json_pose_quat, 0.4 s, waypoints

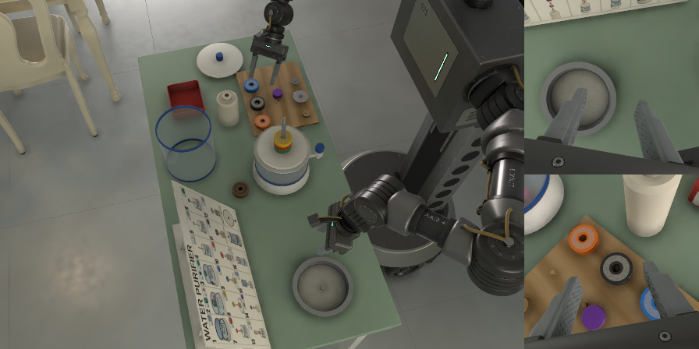R 488 -282 830, 39 51 -76, 79 -61 0, 64. L 497 348 942, 32 -13 -94, -38 -92 0, 50. Camera 750 748 2077, -12 -47 -87, -97 25 0
{"right": {"position": [0.488, -0.282, 0.830], "rotation": [0.152, -0.843, -0.415, -0.307], "gripper": 0.064}, "left": {"position": [0.497, 0.348, 0.942], "rotation": [0.034, 0.965, -0.191, 0.174], "gripper": 0.050}}

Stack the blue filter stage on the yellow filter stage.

{"right": {"position": [0.491, -0.361, 0.781], "rotation": [0.151, -0.843, -0.414, -0.308]}}
